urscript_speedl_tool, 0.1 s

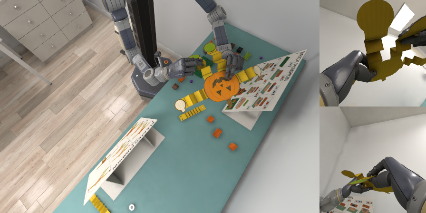R 150 557 422, 99 5 12, 9 -94 -33, 0, tips 15 42 123, 26 48 125, 6 50 124, -9 41 57, -22 41 51. L 267 580 368, -18 11 -98, -6 99 12, 0, tips 15 -39 124, 23 -50 125, 6 -48 124, -10 -40 60, -20 -39 54. Base. Camera 920, -4 93 38, 100 4 0

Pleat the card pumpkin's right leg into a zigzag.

speedl(in_tool([-0.024, 0.029, 0.009, 0.09, 0.01, 0.30]), a=5) # right
rq_move(255) # right
set_thumb([0.000, 0.000, 0.000]) # right
set_index([0.000, 0.000, 0.000]) # right
set_middle([0.000, 0.000, 0.000]) # right
set_ring([0.000, 0.000, 0.000]) # right
set_little([0.000, 0.000, 0.000]) # right
speedl(in_tool([0.000, 0.000, 0.000, 0.00, 0.00, 0.00]), a=5) # left
rq_move(255) # left
set_thumb([0.000, 0.000, 0.000]) # left
set_index([0.000, 0.000, 0.000]) # left
set_middle([0.000, 0.000, 0.000]) # left
set_ring([0.000, 0.000, 0.000]) # left
set_little([0.000, 0.000, 0.000]) # left
set_base([0.000, 0.000, 0.00])
